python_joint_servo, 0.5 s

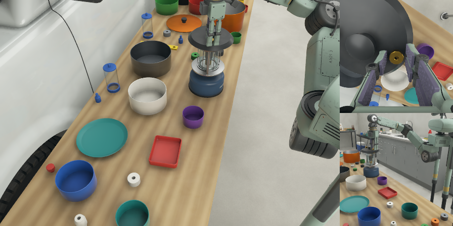R joints 63 120 -76 86 -60 104 151, 707 -108 281, 0 0 -100, -86 51 0, 34. Torso joints 615. Base. Camera 108 636 847, 52 -47 -71, -68 -74 -1
arm.servo_j([1.099, 2.095, -1.322, 1.503, -1.046, 1.820, 2.640])
arm.gripper.move(0.034)
torso.move(0.615)
base.move(0.000, 0.000, 0.000)

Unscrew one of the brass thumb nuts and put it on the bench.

arm.servo_j([1.051, 1.961, -1.193, 1.504, -1.175, 1.945, 1.564])
arm.gripper.move(0.022)
